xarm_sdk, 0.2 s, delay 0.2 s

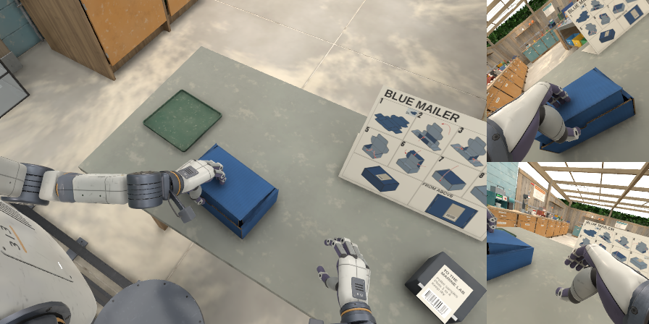R 499 -323 894, 28 58 -77, 81 28 51, 51, tips 15 14 125, 21 80 126, 4 81 125, -12 81 122, -28 84 109. L 442 6 893, 19 -10 -98, -98 -1 -19, 59, tips 15 -10 124, 21 -83 125, 4 -87 125, -12 -84 121, -27 -81 109. Base. Camera 227 -311 1656, 38 35 -86, 67 -74 -1
right.set_servo_cartesian([498.7, -322.7, 894.3, 146.6, -23.0, 123.7])
right.set_gripper_position(456)
right.move_thumb(14.8, 13.8, 124.9)
right.move_index(21.2, 79.6, 125.5)
right.move_middle(4.2, 81.0, 125.5)
right.move_ring(-12.5, 81.2, 121.7)
right.move_little(-27.6, 84.2, 109.4)
left.set_servo_cartesian([442.2, 6.2, 892.8, -169.2, -5.8, -90.6])
left.set_gripper_position(525)
left.move_thumb(15.1, -10.4, 124.5)
left.move_index(21.0, -82.7, 125.2)
left.move_middle(3.7, -86.7, 125.3)
left.move_ring(-12.3, -84.0, 121.3)
left.move_little(-27.1, -80.8, 108.7)
base.move(0.0, 0.0, 0.0)

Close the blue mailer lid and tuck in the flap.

right.set_servo_cartesian([506.6, -405.0, 885.4, 137.0, -15.8, 114.0])
right.set_gripper_position(372)
right.move_thumb(15.0, 21.1, 123.9)
right.move_index(21.2, 74.7, 125.1)
right.move_middle(4.2, 77.3, 125.0)
right.move_ring(-12.5, 78.2, 121.7)
right.move_little(-27.5, 80.1, 109.4)
left.set_servo_cartesian([437.0, 4.9, 876.1, -183.2, -5.5, -88.8])
left.set_gripper_position(514)
left.move_thumb(15.2, -10.6, 124.5)
left.move_index(21.2, -82.1, 125.2)
left.move_middle(4.4, -83.1, 125.3)
left.move_ring(-12.4, -83.4, 121.3)
left.move_little(-27.2, -80.5, 108.7)
base.move(0.0, 0.1, 0.0)
